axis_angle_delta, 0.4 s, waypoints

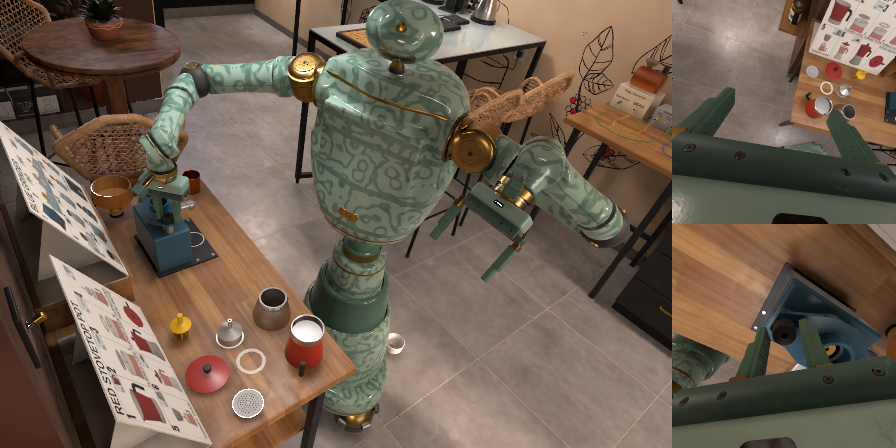R 433 -375 183, 0 2 -100, 41 -91 -1, 36. L 377 343 464, 62 -22 -75, -29 -96 4, 110. Base. Camera 1052 425 1005, -69 -35 -63, -54 83 14

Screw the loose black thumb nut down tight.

right position: 0.0 0.0 0.0; rotation: -0.36 -0.20 -0.91 0.2; gripper: 0.0
left position: 0.0 0.0 0.0; rotation: -0.20 0.98 -0.05 0.1
